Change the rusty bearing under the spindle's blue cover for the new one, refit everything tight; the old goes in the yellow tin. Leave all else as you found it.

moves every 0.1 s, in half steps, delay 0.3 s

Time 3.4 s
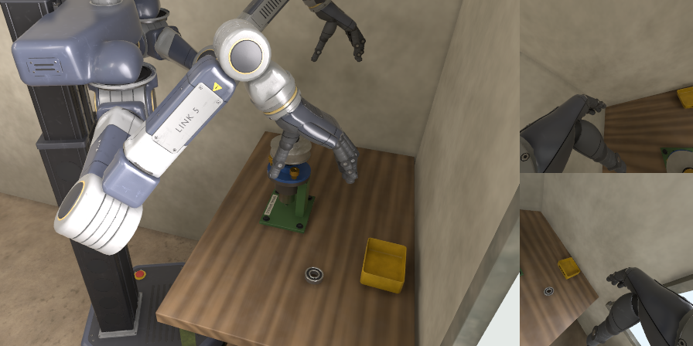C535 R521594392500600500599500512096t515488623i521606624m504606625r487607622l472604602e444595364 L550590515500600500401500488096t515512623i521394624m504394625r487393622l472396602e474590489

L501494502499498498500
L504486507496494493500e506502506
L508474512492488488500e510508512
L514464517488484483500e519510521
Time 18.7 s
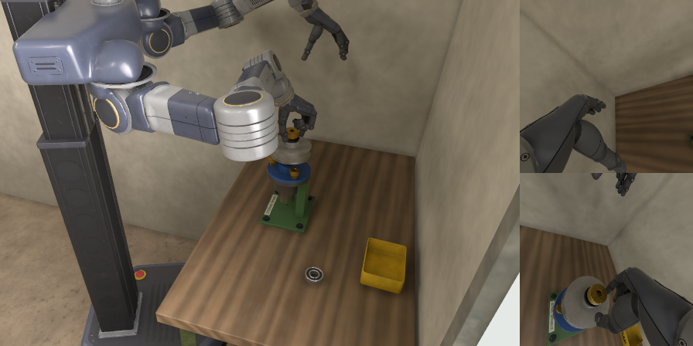C535 R523633489500600501583499556024t514521625i515575626m507543574r490541566l479539560e494575395 L547602549500600500401500487096t515512623i521394624m504394625r487393622l472396602e472584598

R531498511i501492499
R538500482i500498500
R528500456i500501500e478500465
R506500452t495507499
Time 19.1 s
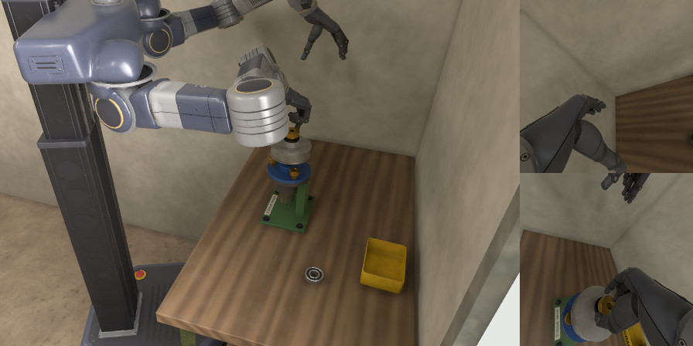C535 R522633497500600500583500556024t515520625i515574626m507543574r490541566l479539560e499574402 L547602550500600500401500487096t515512623i521394624m504394625r487393622l472396602e472584598

R478500469t496507499
R460498498t499502500
R459498530t501500500
R475498548t501499500
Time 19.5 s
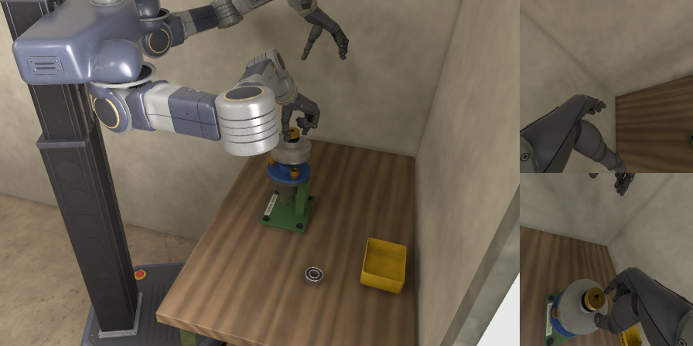C535 R525633489500600500583500556024t515520624i515573625m507543574r490541566l479539560e495574396 L547602550500600500401500487096t515512623i521394624m504394625r487393622l472396602e472584598

R498500547i503491500e526498542
R524500522i502491499e512500519
R540498487i500497500e495504491
R532498463i499500500
